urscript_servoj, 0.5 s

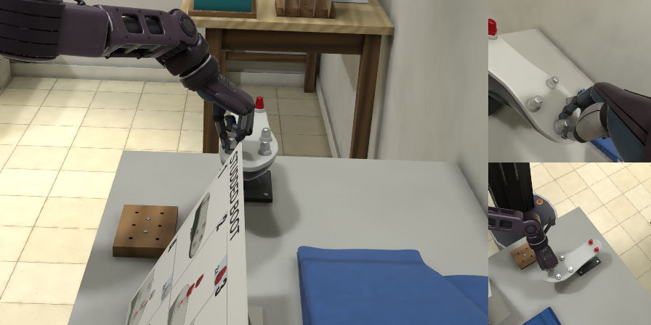R joints 93 41 -106 97 -126 58 -110, 585 -142 969, 0 0 -100, 100 0 0, 0, tips 6 30 105, 21 47 106, 5 38 58, -8 34 53, -18 33 48. Torso joints 696. Base. Camera 583 -1344 1499, 2 90 -43, 100 0 4
servoj([1.6196, 0.7210, -1.8489, 1.6978, -2.1916, 1.0189, -1.9169])
rq_move(255)
set_thumb([0.006, 0.030, 0.105])
set_index([0.021, 0.047, 0.106])
set_middle([0.005, 0.038, 0.058])
set_ring([-0.008, 0.034, 0.053])
set_little([-0.018, 0.033, 0.048])
set_torso([0.696])
set_base([0.000, 0.000, 0.0000])

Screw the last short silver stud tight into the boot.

servoj([1.6198, 0.7216, -1.8491, 1.6990, -2.1918, 1.0196, -1.9161])
set_thumb([0.018, 0.042, 0.099])
set_index([0.016, 0.035, 0.100])
set_base([0.000, 0.000, -0.0003])
